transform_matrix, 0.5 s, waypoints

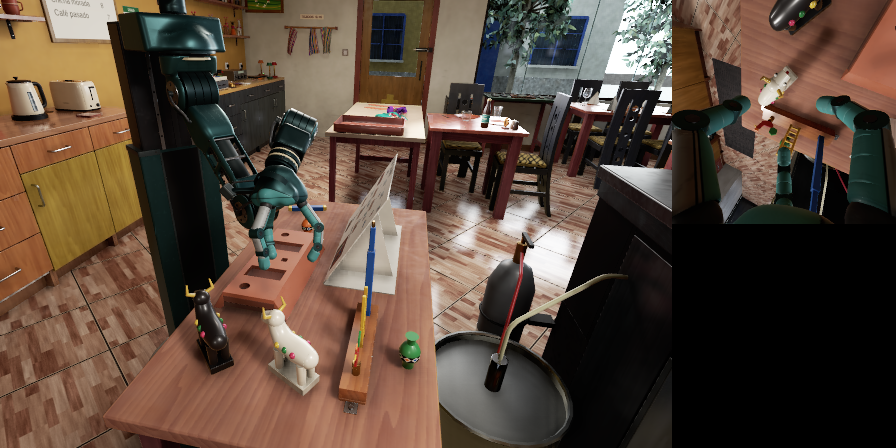R 569 -88 212, 29 -18 -94, -28 92 -27, 87, tips 0 -53 152, 44 25 152, -44 26 152. Base. Camera 1047 -426 558, -64 63 -44, 69 72 3
matrix: -0.914 -0.284 0.291 0.569 -0.345 0.921 -0.184 -0.088 -0.215 -0.268 -0.939 0.212; gripper: 0.087; thumb: 0.000 -0.053 0.152; index: 0.044 0.025 0.152; middle: -0.044 0.026 0.152
base: 0.000 0.000 0.000

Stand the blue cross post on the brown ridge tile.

matrix: -0.584 -0.791 0.182 0.618 -0.799 0.600 0.041 0.027 -0.142 -0.121 -0.982 0.283; index: 0.044 0.026 0.152
